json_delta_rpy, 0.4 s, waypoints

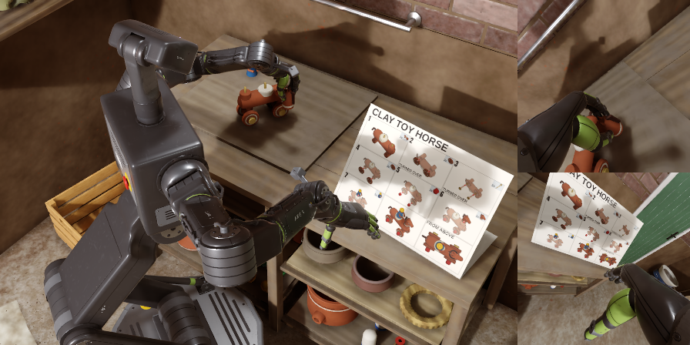R 354 -348 196, 0 0 -100, 100 0 0, 96, tips 15 -12 123, 21 106 124, 4 106 125, -13 107 122, -28 104 102. L 498 254 152, 1 -1 -100, -88 -48 -1, 23, tips 15 -29 124, 24 -68 125, 6 -67 125, -10 -42 56, -22 -42 51. Base. Camera -204 -1163 1359, 28 66 -70, 91 -41 -3

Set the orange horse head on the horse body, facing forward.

{"right": {"position": {"x": 0.1, "y": 0.2, "z": 0.1}, "rotation": {"roll": 0.0, "pitch": -0.1, "yaw": 0.0}}, "left": {"position": {"x": -41.1, "y": 36.3, "z": 30.8}, "rotation": {"roll": 0.4, "pitch": 0.1, "yaw": 25.4}, "grip": 0.09, "thumb": {"thumb_x": 1.7, "thumb_y": -16.9, "thumb_z": -5.3}, "index": {"index_x": -1.0, "index_y": 8.4, "index_z": -2.0}, "middle": {"middle_x": -0.3, "middle_y": 8.2, "middle_z": -2.8}, "ring": {"ring_x": -0.5, "ring_y": 0.5, "ring_z": 0.7}, "little": {"little_x": 0.4, "little_y": 0.0, "little_z": -0.1}}, "base": {"forward": 0.1, "left": -0.1, "turn_left": 0.0}}
